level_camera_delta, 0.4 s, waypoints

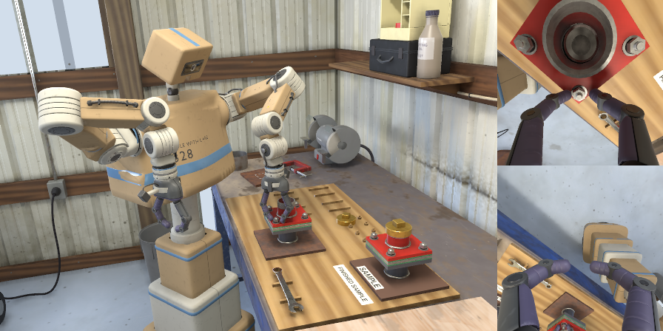R -228 498 1010, 0 100 0, -78 0 63, 24, tips 0 -21 130, 0 20 130. L 50 604 1271, 0 100 0, 86 1 -51, 25, tips 0 21 146, 0 -20 147. Base. Camera 740, -2 32 95, 100 7 0

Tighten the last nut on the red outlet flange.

R500500500500500500501t500500500i500500500 L499499501499499500491t500494500i500505500 B500500500
